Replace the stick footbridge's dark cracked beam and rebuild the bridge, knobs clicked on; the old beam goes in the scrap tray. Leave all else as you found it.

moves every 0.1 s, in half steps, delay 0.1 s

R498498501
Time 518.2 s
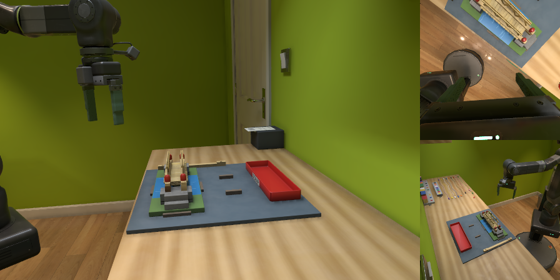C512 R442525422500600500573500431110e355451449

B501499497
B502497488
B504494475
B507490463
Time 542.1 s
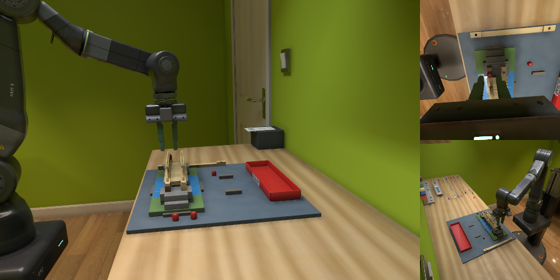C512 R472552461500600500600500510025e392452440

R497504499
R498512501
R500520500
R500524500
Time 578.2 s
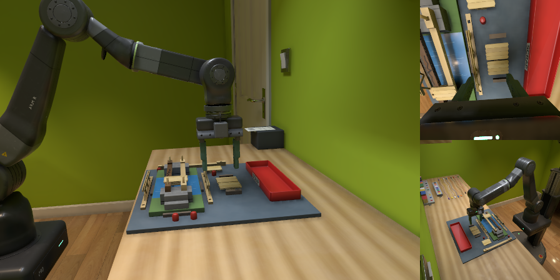C512 R504558432500600500600500510069e418462436

R412494465
R414500464
R420500468
R441498477
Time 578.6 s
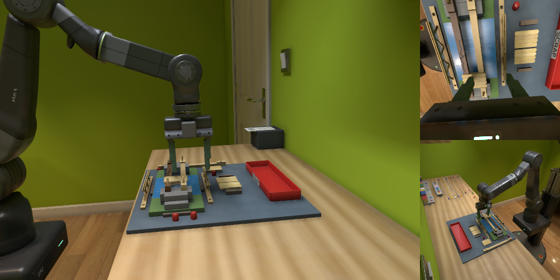C512 R485557424500600500600500510069e404455432

R462498486
R482500492
R493498499500500500500
R498500501
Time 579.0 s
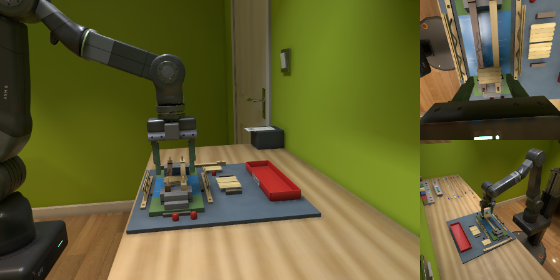C512 R480557422500600500600500509069e400454431

hold
hold
hold
R498506501
R498516501
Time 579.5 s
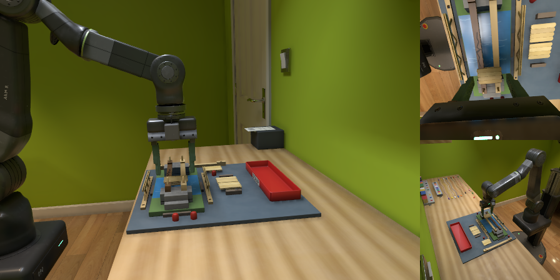C512 R480557422500600500600500509069e400454431

R497520499
R499520498
R498514501
R498510501
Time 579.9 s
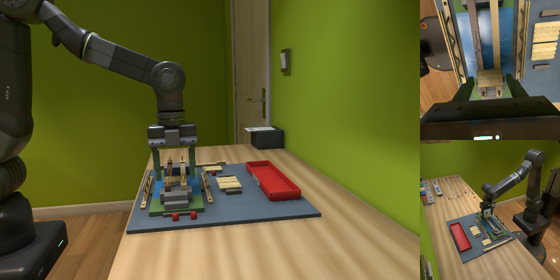C512 R480562422500600500600500509069e402455431

hold
hold
R498498501500500500460
R498498501500500500460
R498498501500500500460
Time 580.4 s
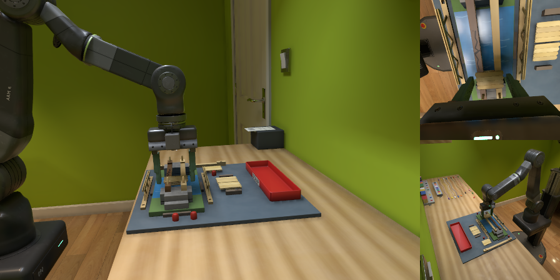C512 R480563422500600500600500509069e402455431

hold
R500500500500500500460
R500500500500500500490
R497498499500500500490
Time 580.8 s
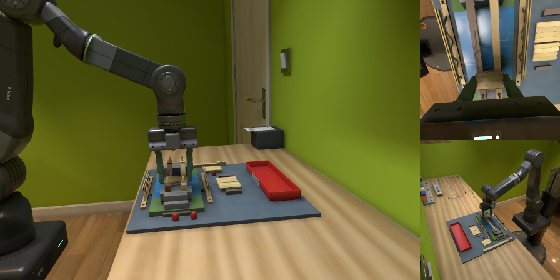C512 R480563423500600500600500509056e403455431

R497494499500500500490
R498488501
R498482501
R498478501
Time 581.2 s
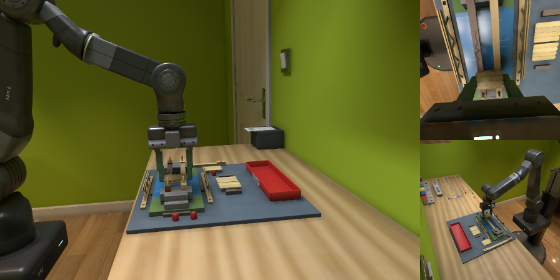C512 R480561423500600500600500509056e402455431

hold
R500494500
hold
hold
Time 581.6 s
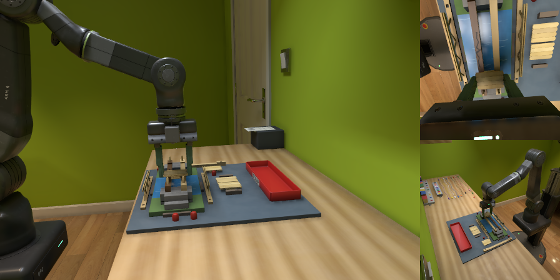C512 R480559422500600500600500509056e401454431

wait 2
R497484497
R493472488
R479472461
R467480431
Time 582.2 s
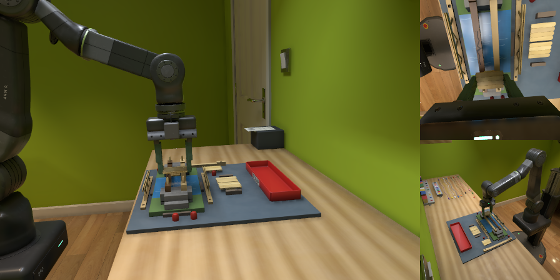C512 R479555420500600500600500510056e397453430

R462490414
R461500410
R462520414
R464540424
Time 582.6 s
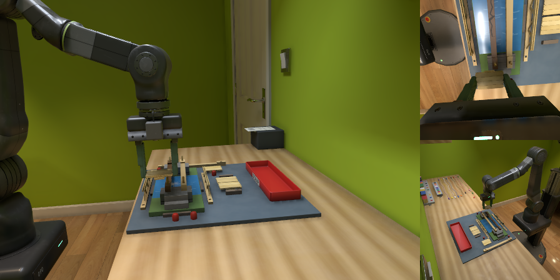C512 R471554402500600501600500509056e393452425

R477562451
R488576477
R495566493
R497544499
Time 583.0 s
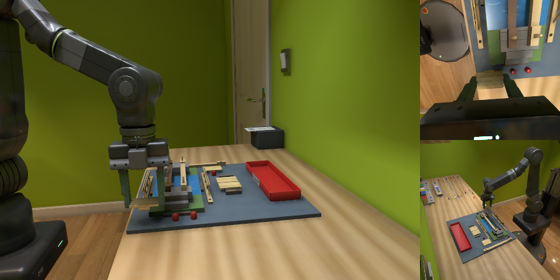C512 R467568392499600500600500509056e400454421

R498522501
R498512501499500498513
hold
hold
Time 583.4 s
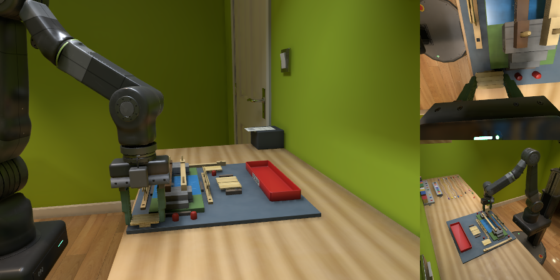C512 R467573392500600500600500509056e402455421

hold
hold
hold
hold
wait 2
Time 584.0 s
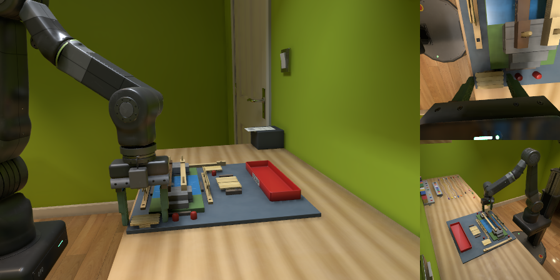C512 R467573392500600500600500509069e402455421

hold
R500484500
R501464502500500500460
R500438504500500500460
R499420513500500500460
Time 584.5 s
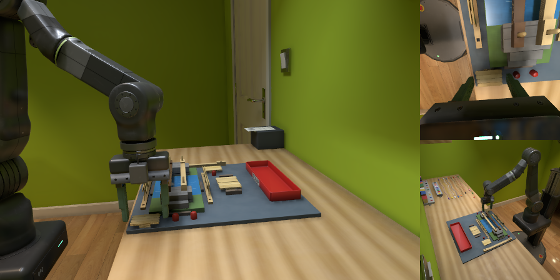C512 R467568393500600500600500509069e398453422

R507430543
R517454571
R522478588501500502478
R522494595
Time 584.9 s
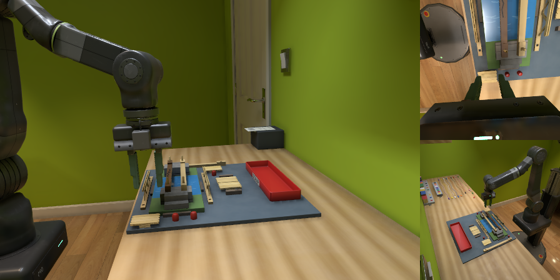C512 R470555404500600499600500509024e392452426

R522500595
R520502589
R513510562
R507516534
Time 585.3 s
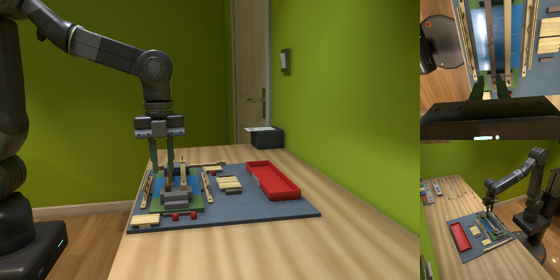C512 R475555423500600499600500509025e395452431

R503510512
hold
R497500499
hold
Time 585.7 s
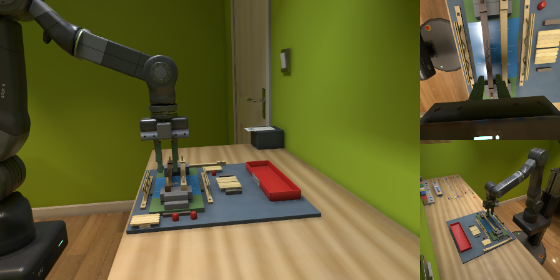C512 R475557426500600500600500509025e396452432

hold
hold
R498508501
R498518501
R498524501
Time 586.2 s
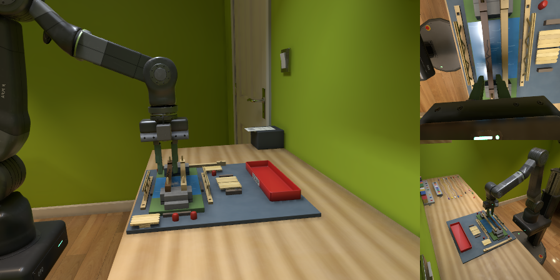C512 R475560426500600500600500509025e397453432

R498522501
R498516501
R497512499
hold
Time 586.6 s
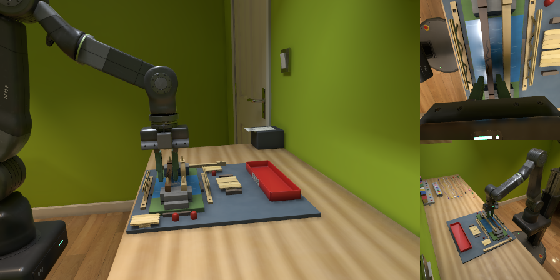C512 R475564426500600500600500509025e399453432

hold
R498498501499500498475
hold
hold
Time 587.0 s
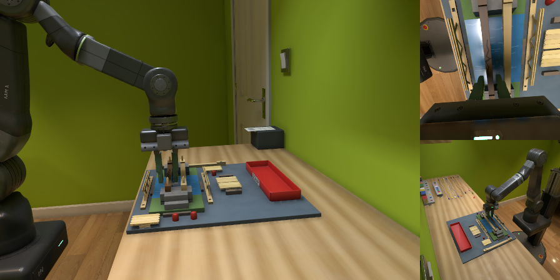C512 R475564426500600500600500509025e398453432

hold
hold
hold
hold
R500492500
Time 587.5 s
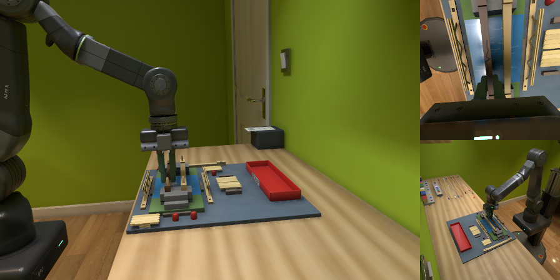C512 R475564426501600500600500509012e398453432

R500482500
R497472499
R497466499
R498468501
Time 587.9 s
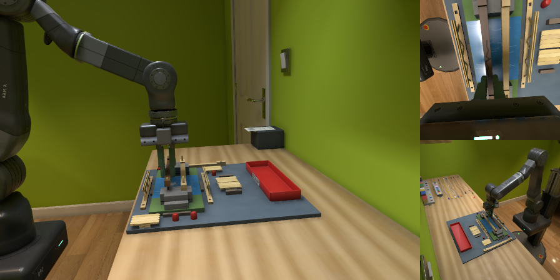C512 R475559426500600500600500509012e396453432

R498474501
R498484501
hold
hold
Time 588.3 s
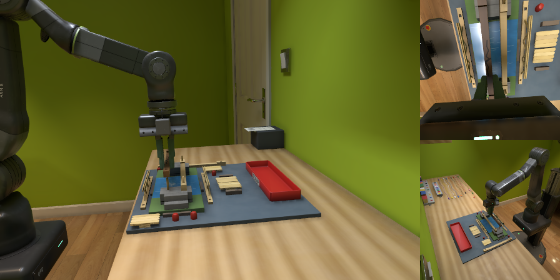C512 R475555426500600500600500509012e394452432

hold
R513498501
R531496502
R561496505
R584498509
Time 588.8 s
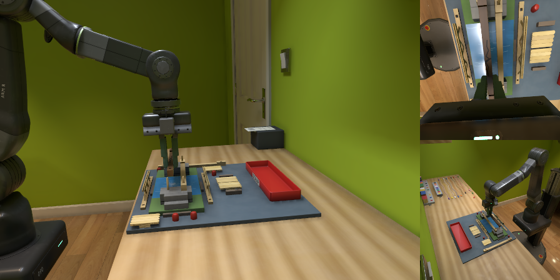C512 R478555426500600500600500509012e397453432

R596500512
R598498511
R598498511
R598498511
